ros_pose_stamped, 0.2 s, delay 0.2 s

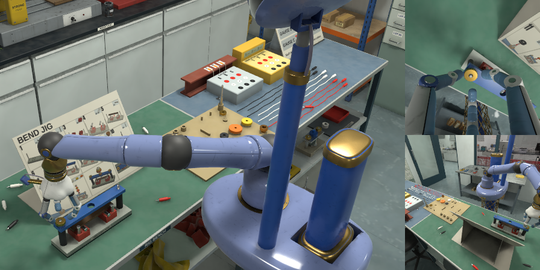R 444 477 143, 3 0 -100, 8 -100 0, 40, tips 0 -29 146, 24 14 146, -24 14 146. Base. Camera -542 1064 1218, 51 -63 -58, -75 -66 5
pose: {position: {x: 0.4443, y: 0.4766, z: 0.1426}, orientation: {x: -0.999, y: -0.042, z: -0.017, w: 0.001}}
gripper: {position: 0.0401}
thumb: {thumb_x: 0.0000, thumb_y: -0.0285, thumb_z: 0.1462}
index: {index_x: 0.0242, index_y: 0.0135, index_z: 0.1465}
middle: {middle_x: -0.0241, middle_y: 0.0140, middle_z: 0.1461}
base: {forward: 0.0000, left: 0.0000, turn_left: 0.000}

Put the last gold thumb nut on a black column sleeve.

pose: {position: {x: 0.4563, y: 0.3780, z: 0.1633}, orientation: {x: -0.997, y: -0.069, z: -0.016, w: -0.002}}
gripper: {position: 0.0405}
thumb: {thumb_x: 0.0000, thumb_y: -0.0285, thumb_z: 0.1461}
index: {index_x: 0.0246, index_y: 0.0133, index_z: 0.1464}
middle: {middle_x: -0.0246, middle_y: 0.0137, middle_z: 0.1461}
